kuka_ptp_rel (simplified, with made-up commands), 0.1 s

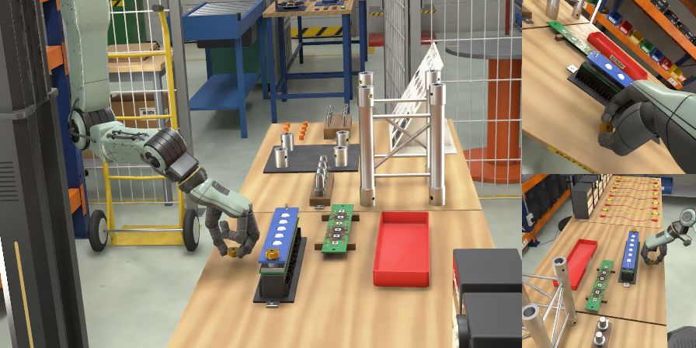R joints 49 -15 113 27 -73 -48, 383 -196 35, 0 0 -100, 100 -6 0, 18, tips 20 37 148, 30 75 150, 8 74 150, -13 48 75. Torso joints 741. Camera 616 -1909 736, -9 95 -30, 100 8 -6

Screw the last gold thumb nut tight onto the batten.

PTP_REL {A1 -0.02, A2 0.25, A3 2.81, A4 -0.32, A5 -2.73, A6 1.40}
GRIP(3.2)
SET_thumb({thumb_x -0.6, thumb_y 0.3, thumb_z -1.1})
SET_middle({middle_x -0.8, middle_y -1.0, middle_z -0.4})
